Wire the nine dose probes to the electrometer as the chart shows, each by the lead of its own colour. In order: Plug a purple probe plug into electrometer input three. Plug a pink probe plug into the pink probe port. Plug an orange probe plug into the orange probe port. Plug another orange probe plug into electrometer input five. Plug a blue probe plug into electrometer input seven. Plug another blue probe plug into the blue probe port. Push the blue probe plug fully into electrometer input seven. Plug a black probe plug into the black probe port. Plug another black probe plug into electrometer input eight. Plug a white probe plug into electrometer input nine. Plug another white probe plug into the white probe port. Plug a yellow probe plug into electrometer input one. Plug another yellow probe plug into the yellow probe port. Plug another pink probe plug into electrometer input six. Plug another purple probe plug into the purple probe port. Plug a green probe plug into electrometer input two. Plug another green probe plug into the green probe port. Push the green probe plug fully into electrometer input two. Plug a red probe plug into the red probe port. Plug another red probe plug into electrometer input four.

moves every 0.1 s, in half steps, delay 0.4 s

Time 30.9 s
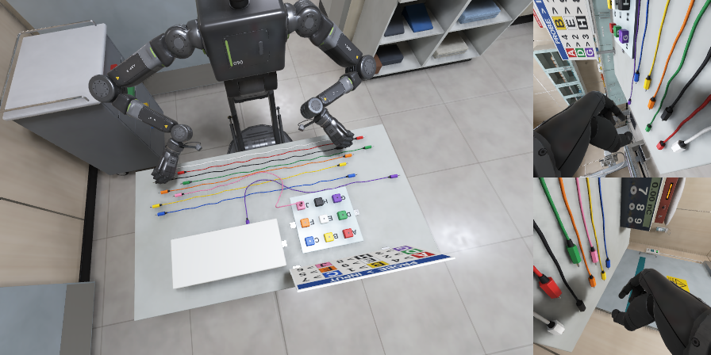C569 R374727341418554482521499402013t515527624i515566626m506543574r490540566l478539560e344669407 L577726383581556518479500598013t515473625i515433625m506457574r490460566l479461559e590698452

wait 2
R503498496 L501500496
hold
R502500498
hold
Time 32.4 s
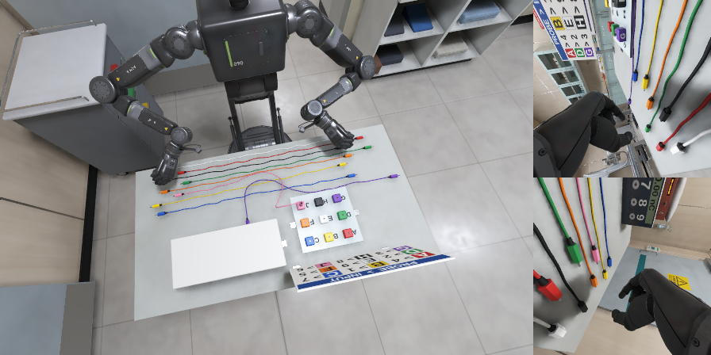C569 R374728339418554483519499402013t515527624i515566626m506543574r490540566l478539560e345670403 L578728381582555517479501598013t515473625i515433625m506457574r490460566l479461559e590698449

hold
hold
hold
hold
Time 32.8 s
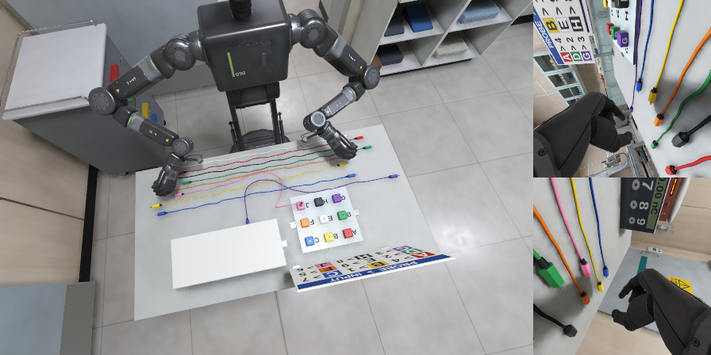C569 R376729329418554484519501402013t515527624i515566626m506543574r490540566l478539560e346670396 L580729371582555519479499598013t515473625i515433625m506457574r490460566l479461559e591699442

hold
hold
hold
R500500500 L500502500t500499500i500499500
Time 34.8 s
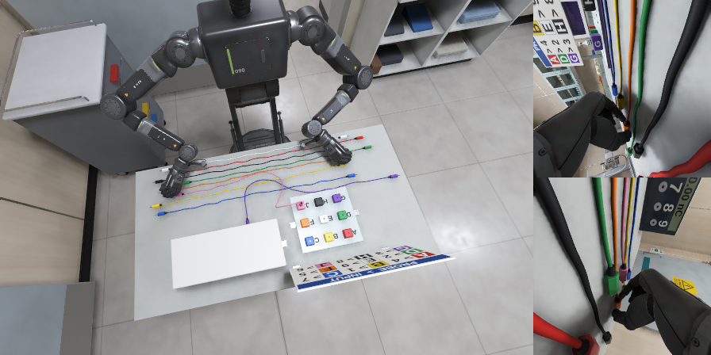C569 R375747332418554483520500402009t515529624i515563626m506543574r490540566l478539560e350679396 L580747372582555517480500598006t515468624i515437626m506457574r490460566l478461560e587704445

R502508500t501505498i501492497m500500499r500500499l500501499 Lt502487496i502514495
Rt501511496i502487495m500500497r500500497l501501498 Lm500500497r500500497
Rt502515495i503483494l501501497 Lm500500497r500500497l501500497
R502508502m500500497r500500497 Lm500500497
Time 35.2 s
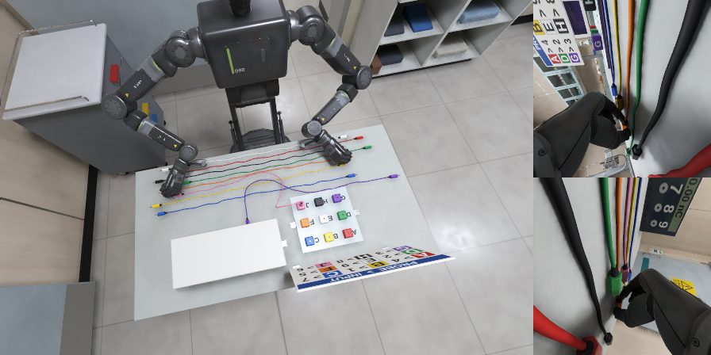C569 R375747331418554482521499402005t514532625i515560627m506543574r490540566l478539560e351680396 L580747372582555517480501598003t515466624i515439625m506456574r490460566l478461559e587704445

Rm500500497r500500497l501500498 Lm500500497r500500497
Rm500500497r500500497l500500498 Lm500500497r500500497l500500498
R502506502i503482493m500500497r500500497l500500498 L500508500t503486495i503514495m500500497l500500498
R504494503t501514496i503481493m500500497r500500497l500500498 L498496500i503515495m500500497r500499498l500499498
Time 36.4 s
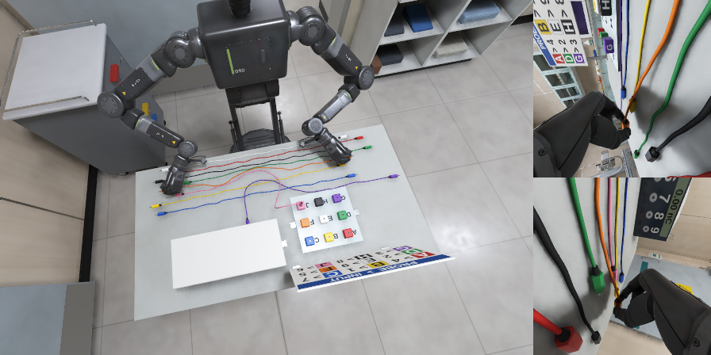C569 R379740331419554477527500404003t515533624i516557625m506544566r490541557l478541552e349676397 L578740369578560516479501598002t516465624i516440625m507456564r490459557l479460552e588702442

R564478489500462500500 L468462436488496536500
R564482487500462500500 L468468436488498536500
R564486487500462500500t501509497i502492497 L468472436488498536500
R563492485500462498500t501511497i502490497r500500499e502494488 L468476438488496536500e478502459
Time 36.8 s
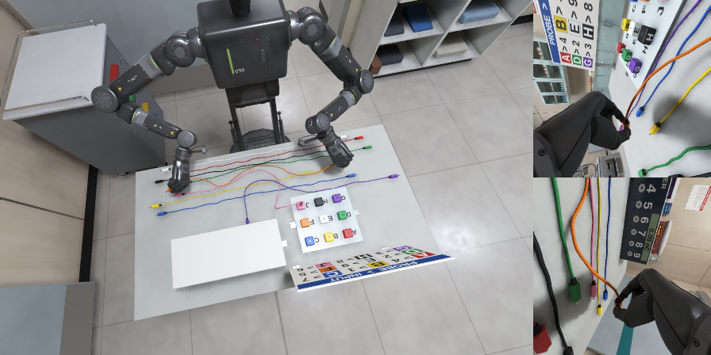C569 R390732330426554459548500412004t515533624i516558626m506545564r490542557l478542551e347671398 L572729359563577513477502597003t516465624i516440625m507455563r490457556l478458551e586703434

R563494483500462498500t501512496i502489496 L466478438488496536500
R561496482500462500500t501514496i501487496m500500499 L466482438488496536500
R561500482500462500500t501515495i502485494 L466486438488496536500
R562504478500462500500t502516495i503484494 L466490438488496536500
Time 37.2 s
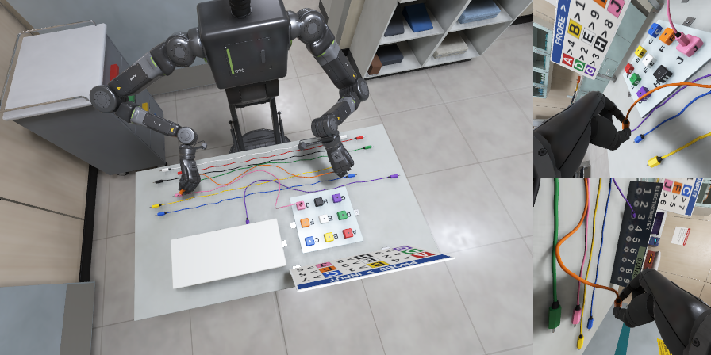C569 R406727326443554439573500432004t515533624i516558626m506545564r490543557l478542551e347671397 L563722343537593507474503596003t516465624i516440625m507455564r490457557l478458551e581704425

R560506476500462498500 L464494437488498536500t500493498i501507498
R559510474500462498500 L462498437487498534500
R557512471500462500500r500501499 L460502436486496536500t500491498i501509498
R556516467500462500500 L458508438488496536500t501490497i502510497m500500499
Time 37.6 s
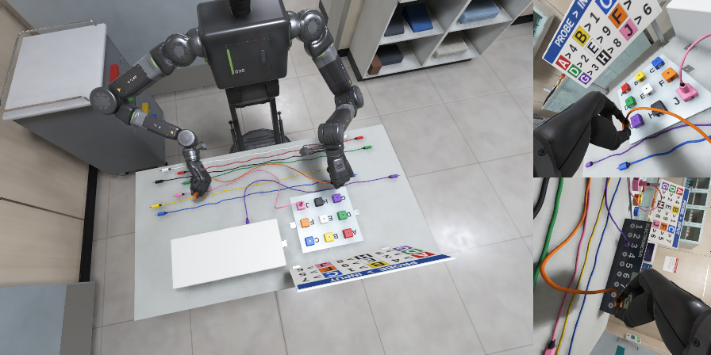C569 R419727321462554425589500455003t515534624i516557626m506545563r490543556l478542551e348671394 L554718329510599500470503595003t516465624i516440625m507455564r490457557l478458551e575705416

R553522462500462500500 L456512438488496536500t501488497i502512496r500499499
R548526457500462500500 L455522442489496534500t501487496i503514495
R542528454500464498500 L456530446489496534500t501485495i502515495
R535524452500468498500 L462538455490496530500l500500499
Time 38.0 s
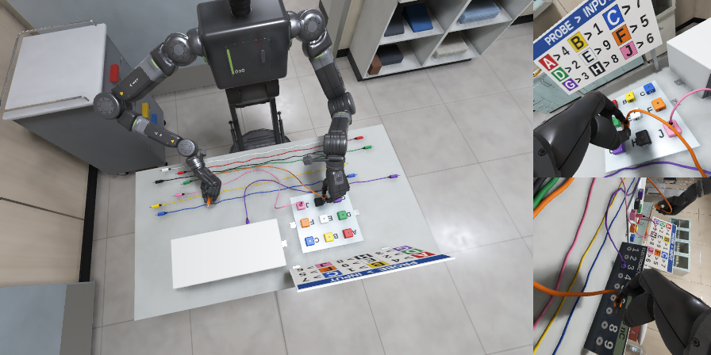C569 R433729315484554418598500481003t515534624i518557626m506545563r490543556l478542551e351673390 L545718315484598492467503594003t516465624i516440625m507455564r490457557l478458551e567707410

R524520456500476500500 L472542468491498523500
R516512462500486500500t502514495i500487495 L481538484495498513500
R509506475t502509497i499492497 L489528494e499502504
R504500489t501507498i499494498 L498514500498500500500t501488496i502512496e510498502
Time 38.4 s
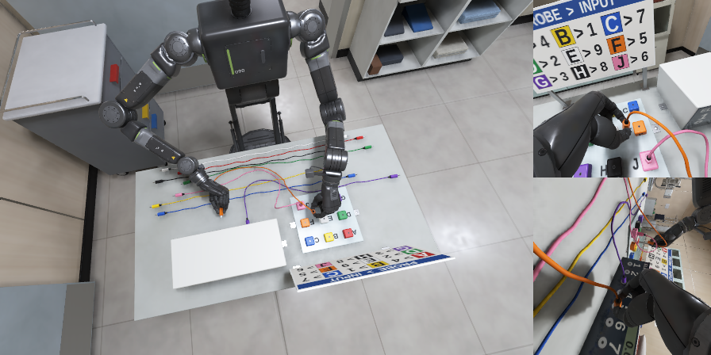C569 R444735305507554416600500509003t515534624i518557626m506545563r490543556l478542551e357675381 L534723301459590484464500593002t516465624i516441625m507455563r490457556l478458551e557709405

Rm500500501 L502502502t500493498i501507498
Ri501493498r500499501 Lt500494498i501506498
Lm500500501l501500501
Lt500494498r500501501
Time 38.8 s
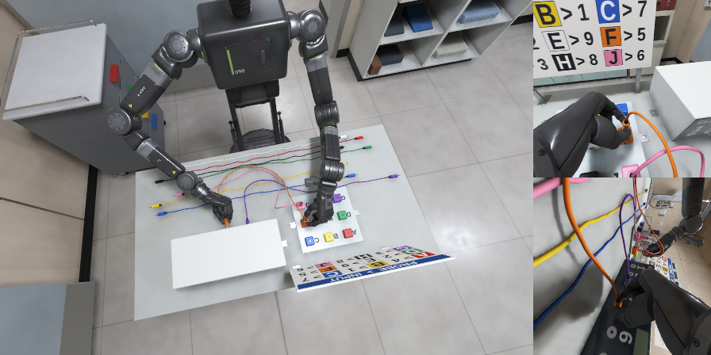C569 R448739297517555418598500521003t516533624i516557626m506545563r490543556l478542551e363674374 L528730296449584480463499593002t516465624i516441625m507455563r490457556l478458551e553710405

Li501506498
L501498504
R501498504
L503496505
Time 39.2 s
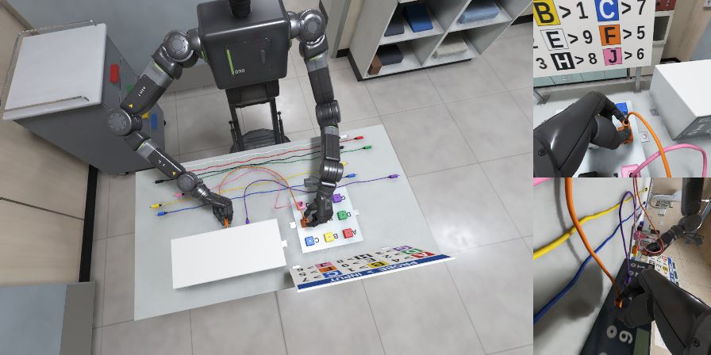C569 R448738296517555418598500520003t516533624i516558626m506545563r490543557l478542551e364674373 L528731296450584480463500593003t515465624i516440625m507455563r490457556l478458551e554710405

hold
L502498502
hold
R502496500t499509497i502491497 L500500502t500492498i501508498
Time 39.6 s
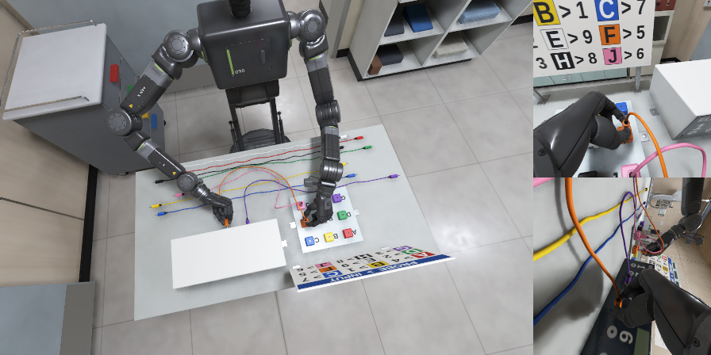C569 R448739297517555418598500520003t516533624i516558626m506545563r490542557l478542551e364674373 L528731296450584480463500593003t515465624i516440625m507455563r490458557l479458551e554710405

R505494497t499510497i502490497r500501499 L499504504
R508496493m500500499 L499508504t500491497i501509497m500500499r500499499
R506498491 L502510502
R504498491 L502508502l500500499
R502496490 L502508502
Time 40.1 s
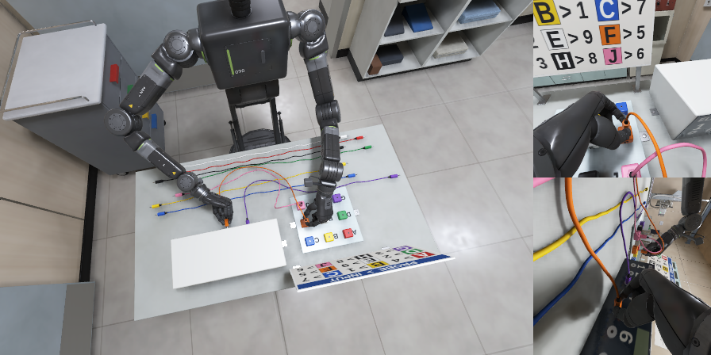C569 R448738296517555418598500520003t516533624i516558626m506545563r490542557l478542551e364674373 L528731297450584480463500593003t515465624i516440625m507455563r490458557l479458551e554710405

R501496494 L502508502
hold
Rt500512497i501488496 Lt502489497i502511497
Rt500510497i501490496 Lt502487496i502513496
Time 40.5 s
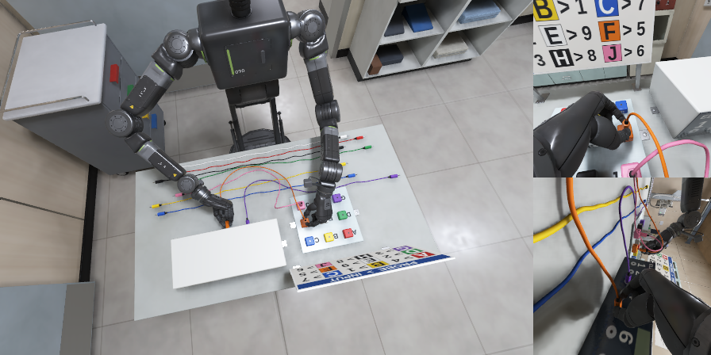C569 R449738294517555418598500520003t516534624i516558626m506545563r490543556l478542551e365674372 L528733297450584480463500593003t515465624i516440625m507455563r490457556l478458551e554711406

Rt500512497i502488496 Lt502484495i503515495
R502498498t501515495i503485494 Lt502482493i503518493
R502496490t501517494i503483494 L499510504t502480493i504520492
R502494482t501519493i503481492 L499518504i503520492
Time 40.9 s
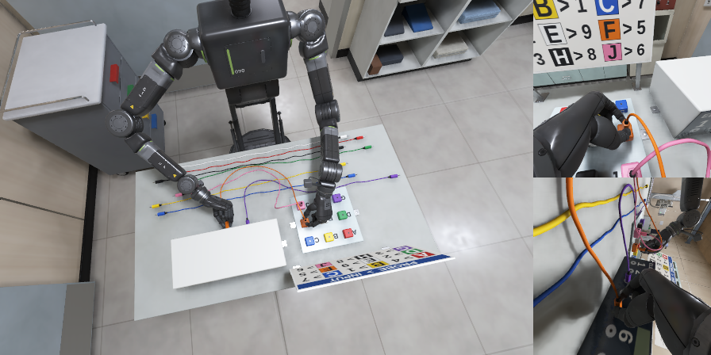C569 R449738294517555418598500520003t516534624i516558626m506545563r490543556l478542551e366674371 L528734297450584480463500593002t515465624i516441625m507455563r490457556l478458551e554711406

R502494482t501521492i503479491 L501518504
Rt500520492
hold
hold
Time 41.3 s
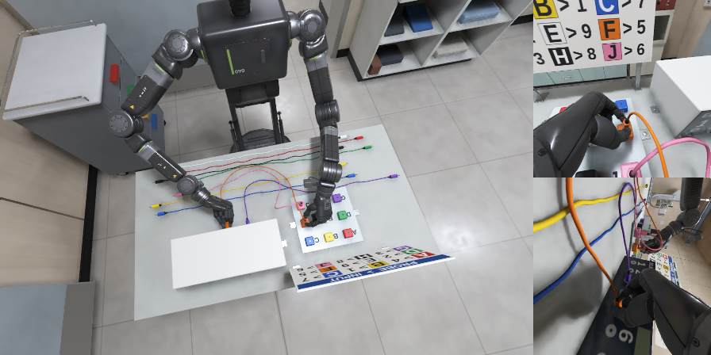C569 R449738293517555418598500520002t516534624i517557626m506545563r490543556l478542551e366673371 L528734297449584479463501593001t516464624i517441625m507455563r490457556l478458551e554711406

hold
R501496486t501524490i505475489 L500516502t502477490i503524489
R502496482t503536482i508464479m500500501 L500522502t505466482i506535480m500500501l500500501
R501496476t503538480i508462477 L499528504t505464480i507536478
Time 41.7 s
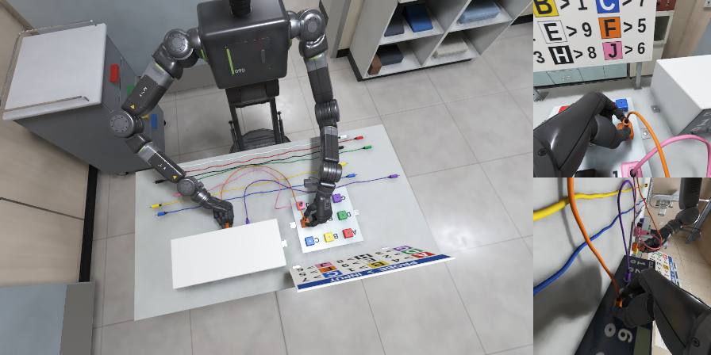C569 R449738292518555418598500521002t516535624i516557625m507545562r490543556l478542551e367673370 L529735297449584479463501593001t516463624i517441625m507455563r490457556l478458551e554712406

R502496470 L501534504t504463480i508537479
R503494468t503538480 L501538504t503464480
R503494468 L499534504
R502496464 L499540504
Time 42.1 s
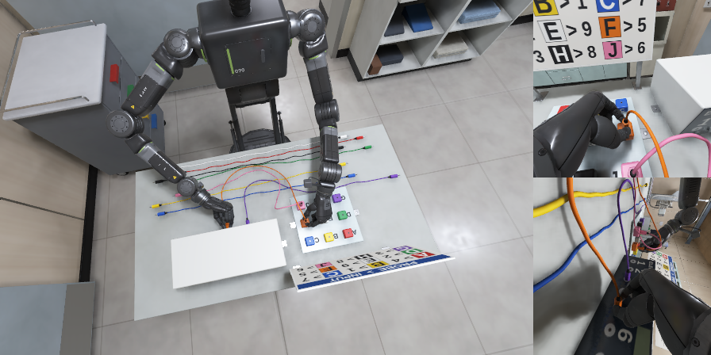C569 R450738292518555418598499521001t517535624i516557625m507545563r490543556l478542551e367673369 L529736297449584479463501593000t516463624i516441625m507455563r490457556l478458551e553712406

R503496464 L499542504
hold
hold
hold
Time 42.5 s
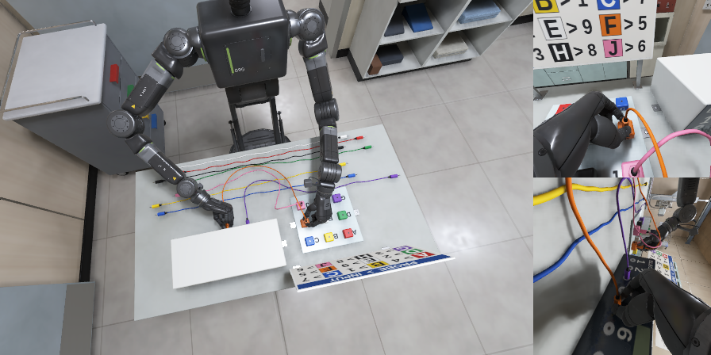C569 R450737290518555419598499521000t522536623i516557625m507545563r490543556l478542551e368672368 L529737297449583477463503593000t518462623i516441625m507455563r490457556l478458551e553712407

R500502492t498529486i506470484m500500499 L498516500t501473487i505530485m500500499
R498504508t499510497i502489496m500500499 L495496497t500490497i502511497m500500499
R497506514t500499500i500501500m500500501 L495488497t500501500i500499500m500500501
R496502520t501499500m500500501 L496482499i499498500m500500501
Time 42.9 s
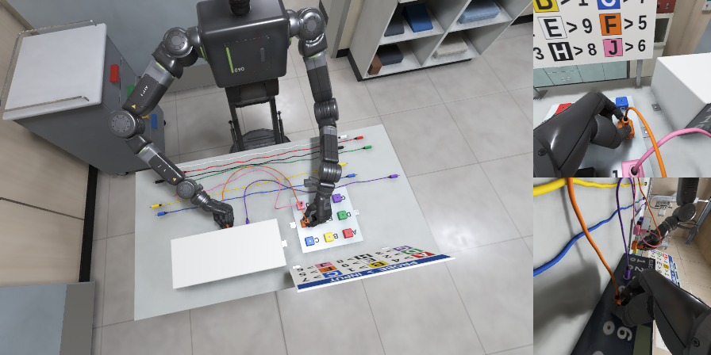C569 R450737289518555419598499521000t523536624i516556625m507545563r490543556l478542551e369672367 L529738297449583477463503593000t519461623i516440625m507455563r490457556l478458551e553712407

R495494525t501499500i500502500 L505476505t501500499i499497500
R494478527500502500500t501499499i500501499 L518470510t501500499i499497500
R493464533500508500500t499495500i499505500m500499501r500499501l500499501 L530464514502500492500t501505500i500495500m500500501r500501501l500501501
R490458539500518500500t496494500i499507500m500499505r500500503l501498503 L537462518506502483500t499507501i500496500m500502504r500500503l500500503
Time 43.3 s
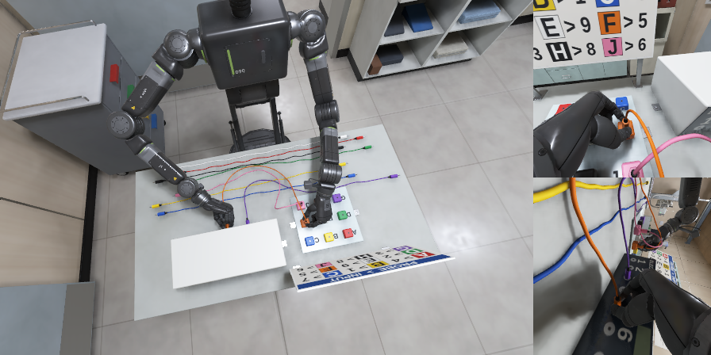C569 R450738291517554418598500521003t521533624i516558626m507545563r490543556l478542551e367673369 L529737297449584480463500593002t517465624i516439626m507455563r490457556l478458551e553712406

R481456541500526500500t494495500m500500505r500498506l501498505 L540460523508502473500t498507501i500498500m500502505r500501504l501502505
R469458541500532502500t495498501m500500503r500499503 L541462529509504467500t497504501m499501507r500503505l501501503
R458462534498536502500t496499501m500500502r500497504 L542464533509504465500m499500503r500502506l501503504
R452468527498538500500m500500502r500499505l500500502e475492530 L542470535511504466500m500500502l501501504
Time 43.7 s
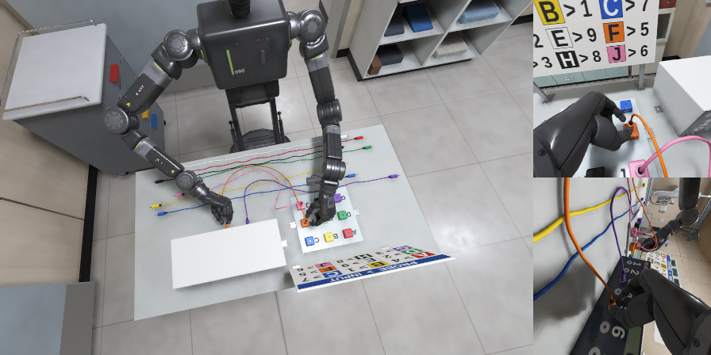C569 R448733297514555417599500516007t522531624i516562625m507544564r490543557l478541551e363671372 L533731298453586481463501593007t518467623i516435625m507455564r490457557l478459552e556711406

R446474521500538500500 L539476537512504464500m500500502r500500504
R446480515500538500500m500500502r500500502l500500502 L537480538512504464500
R444486513500536500500m500500502r500500501l500500502 L536484540511504466500m500500502
R443488508500536500500 L536486540509504465500m500499502
